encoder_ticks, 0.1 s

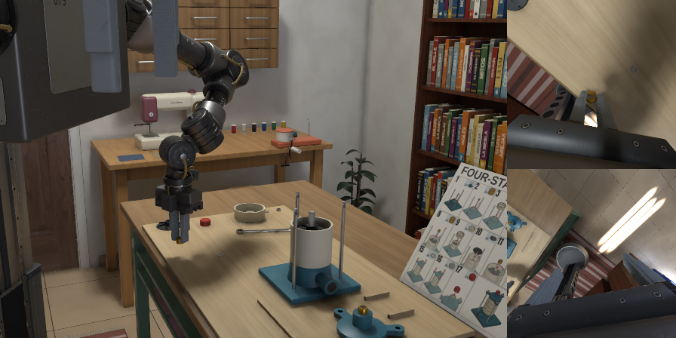R joints -20 135 29 111 -74 39 137, 424 -434 537, 0 0 -100, 0 -100 0, 110. L joints 50 61 -119 134 -43 -56 31, 167 336 65, 1 -1 -100, 93 -36 1, 18. Torso joints 932. Base. Camera 622 -880 579, -21 94 -26, 98 22 0
1826,3584,2373,3315,1211,2492,3601,110,2613,2741,691,3569,1563,1415,2405,18,932,0,0,2048

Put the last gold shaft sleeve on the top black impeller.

1828,3584,2373,3315,1210,2494,3600,110,2750,2671,670,3591,1397,1489,2606,16,931,0,0,2048
